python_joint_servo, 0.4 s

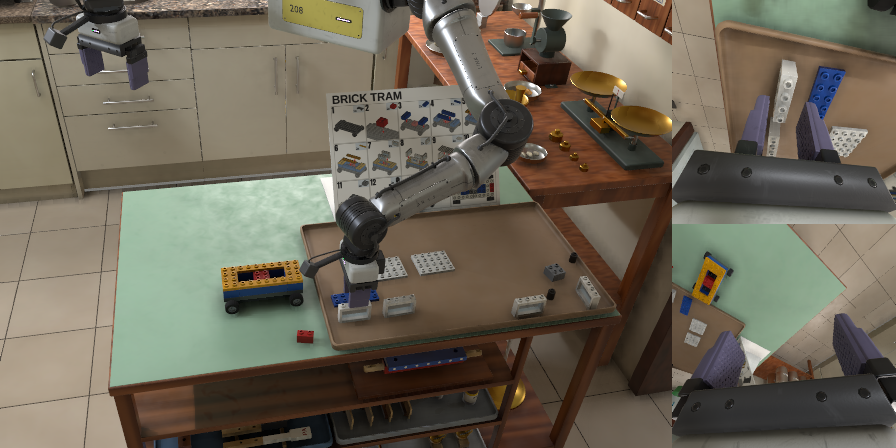R joints 99 28 -88 82 97 -97 54, 593 -140 437, 0 0 -100, 0 -100 0, 94. L joints 52 47 -73 83 66 -75 -15, 534 334 74, 0 0 -100, -76 -65 0, 31. Torso joints 470. Base. Camera 1385 711 958, -71 -36 -61, -47 88 4
right.servo_j([1.732, 0.491, -1.536, 1.430, 1.697, -1.701, 0.950])
right.gripper.move(0.094)
left.servo_j([0.899, 0.824, -1.271, 1.446, 1.151, -1.312, -0.258])
left.gripper.move(0.031)
torso.move(0.470)
base.move(0.000, 0.000, 0.000)

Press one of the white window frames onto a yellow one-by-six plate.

left.servo_j([0.906, 0.815, -1.302, 1.422, 1.156, -1.284, -0.259])
